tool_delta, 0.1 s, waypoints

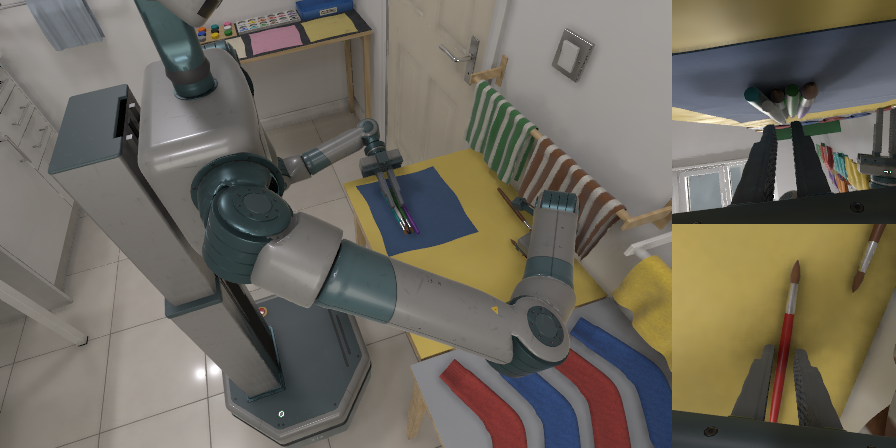R 449 864 533, 20 97 10, 88 -22 41, 22. L 103 846 762, 27 36 -89, 96 0 29, 17. Base. Camera 1641, -7 77 63, 100 9 0

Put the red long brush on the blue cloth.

R500499503500500500497 L489509501500500500500 B500500500
